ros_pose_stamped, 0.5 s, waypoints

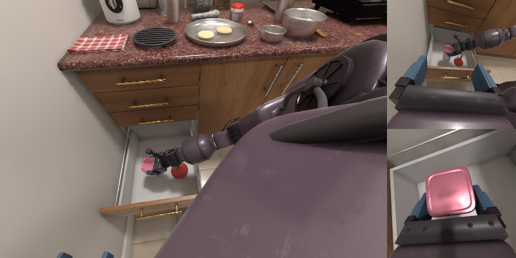R 684 -135 178, 64 47 -62, 59 -81 0, 81. L 495 150 475, 58 -75 -31, -78 -62 4, 94. Camera 334 -58 911, 35 -46 -81, -79 -61 0
right_pose: {position: {x: 0.6838, y: -0.1352, z: 0.1783}, orientation: {x: -0.855, y: -0.278, z: -0.416, w: 0.137}}
right_gripper: {position: 0.0812}
left_pose: {position: {x: 0.4945, y: 0.1500, z: 0.4749}, orientation: {x: 0.736, y: -0.339, z: 0.520, w: 0.270}}
left_gripper: {position: 0.0940}

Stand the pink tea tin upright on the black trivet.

right_pose: {position: {x: 0.6842, y: -0.1778, z: 0.3718}, orientation: {x: -0.869, y: -0.223, z: -0.426, w: 0.111}}
right_gripper: {position: 0.0713}
left_pose: {position: {x: 0.4945, y: 0.1501, z: 0.4750}, orientation: {x: 0.736, y: -0.339, z: 0.520, w: 0.270}}
